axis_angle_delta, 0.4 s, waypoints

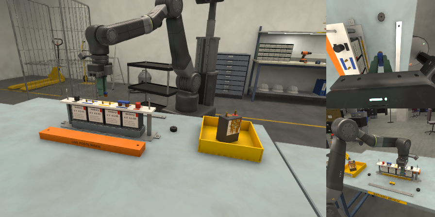R 596 -103 117, 0 0 -100, -92 -39 0, 14. Base. Camera 1039 566 321, -75 -58 -33, -62 78 3

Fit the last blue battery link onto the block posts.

position: 7.0 3.9 3.0; rotation: -0.21 0.26 0.94 0.9; gripper: 0.0
base: 0.0 0.0 0.0
